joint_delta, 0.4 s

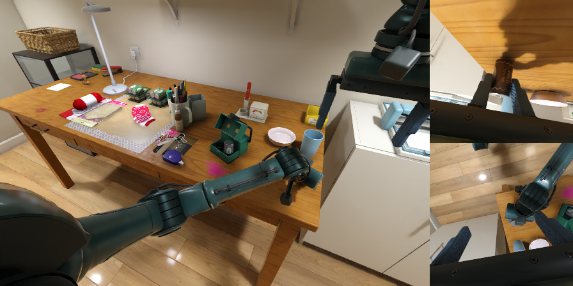R joints 113 21 -91 82 -69 100 -117, 476 -68 311, 0 0 -100, 0 100 0, 110. L joints 45 5 -51 79 16 -65 30, 609 -37 43, 65 -27 -71, 38 93 0, 32. Torso joints 319. Camera 107 37 509, 71 34 -62, 43 -90 0

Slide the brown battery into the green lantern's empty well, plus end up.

L476551513612510442506490
